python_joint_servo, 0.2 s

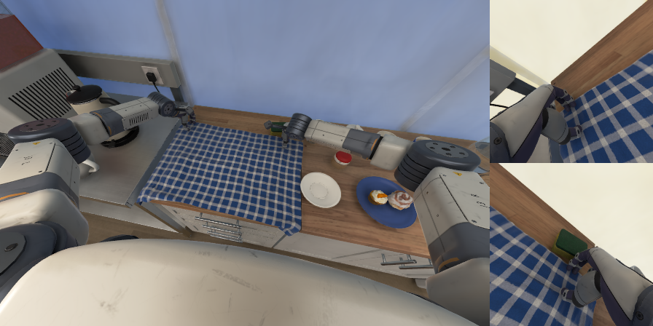R joints 73 24 -96 80 -141 60 -105, 657 -81 15, 1 -1 -100, 100 -2 1, 37, tips 15 21 124, 24 73 126, 6 73 125, -10 40 66, -21 39 60. L joints 69 51 -88 66 70 -37 22, 686 394 15, 0 0 -100, -100 4 0, 38, tips 15 -21 124, 24 -74 125, 6 -73 126, -10 -40 66, -22 -39 59. Torso joints 760. Base. Camera 119 12 590, 56 10 -83, 17 -98 0
right.servo_j([1.281, 0.420, -1.680, 1.399, -2.457, 1.050, -1.836])
right.gripper.move(0.037)
right.move_thumb(0.015, 0.021, 0.124)
right.move_index(0.024, 0.073, 0.126)
right.move_middle(0.006, 0.073, 0.125)
right.move_ring(-0.010, 0.040, 0.066)
right.move_little(-0.021, 0.039, 0.060)
left.servo_j([1.210, 0.891, -1.531, 1.153, 1.223, -0.639, 0.379])
left.gripper.move(0.038)
left.move_thumb(0.015, -0.021, 0.124)
left.move_index(0.024, -0.074, 0.125)
left.move_middle(0.006, -0.073, 0.126)
left.move_ring(-0.010, -0.040, 0.066)
left.move_little(-0.022, -0.039, 0.059)
torso.move(0.760)
base.move(0.000, 0.000, 0.000)

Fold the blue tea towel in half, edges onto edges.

right.servo_j([1.302, 0.433, -1.674, 1.426, -2.437, 1.072, -1.843])
right.move_thumb(0.016, 0.021, 0.125)
right.move_middle(0.007, 0.073, 0.125)
right.move_ring(-0.010, 0.041, 0.066)
left.servo_j([1.229, 0.907, -1.525, 1.181, 1.222, -0.671, 0.384])
left.move_thumb(0.015, -0.020, 0.124)
left.move_index(0.024, -0.076, 0.126)
left.move_middle(0.006, -0.073, 0.125)
left.move_little(-0.021, -0.039, 0.058)
